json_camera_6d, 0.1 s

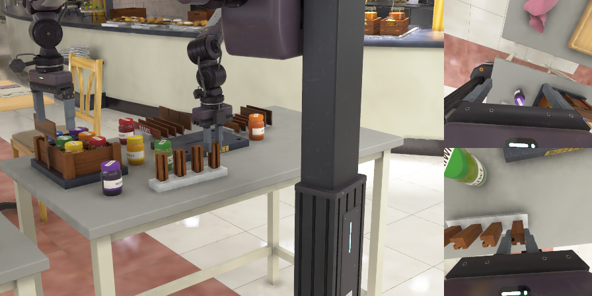R -24 -3 1719, 3 96 28, 83 -18 53, 25. L -398 -65 1409, 2 96 29, -76 -17 63, 110. Base. Camera 586, -2 -96 -29
{"right": {"position": [-0.024, -0.003, 1.719], "rotation": [-0.563, -0.221, 0.796, 0.826, -0.181, 0.534], "gripper": 0.025}, "left": {"position": [-0.398, -0.065, 1.409], "rotation": [-0.648, 0.238, -0.723, -0.761, -0.174, 0.625], "gripper": 0.110}, "base": [0.000, 0.000, 0.000]}

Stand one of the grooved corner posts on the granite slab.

{"right": {"position": [-0.025, -0.011, 1.716], "rotation": [-0.563, -0.221, 0.796, 0.826, -0.181, 0.534], "gripper": 0.015}, "left": {"position": [-0.398, -0.065, 1.409], "rotation": [-0.649, 0.238, -0.723, -0.761, -0.174, 0.625], "gripper": 0.110}, "base": [0.000, 0.000, 0.000]}
